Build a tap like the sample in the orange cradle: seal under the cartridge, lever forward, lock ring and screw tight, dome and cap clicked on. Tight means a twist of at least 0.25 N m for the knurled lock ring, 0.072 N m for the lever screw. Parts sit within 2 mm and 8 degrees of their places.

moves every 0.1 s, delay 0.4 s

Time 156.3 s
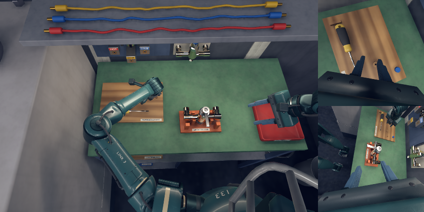C566 R586671317446582517470462588056e671654266 L478731367460587528557500582035e449658299

L523505518506509504500
R500500500 L511503509
L503501503501501500500
hold
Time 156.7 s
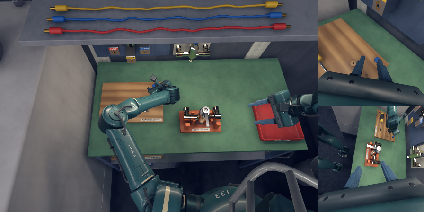C566 R586670317446582517470462588056e671655266 L495731380459569560583500556035e461659307

hold
hold
hold
L496509504
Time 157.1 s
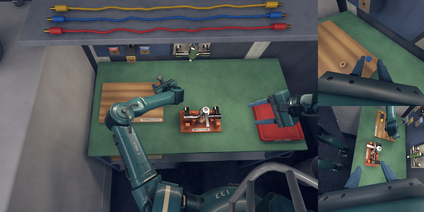C566 R586671317446582517470462588056e671655266 L499732384461565565586500552035e466661310

L492518509e505507503
L491521510
L491519510
L493516508
L495511506
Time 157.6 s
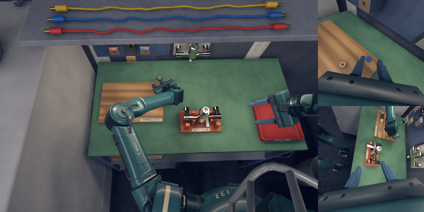C566 R586670317446582517470462588056e671655266 L498733384461566565586500552035e466662310

L498506503
hold
hold
L500500500500500500464
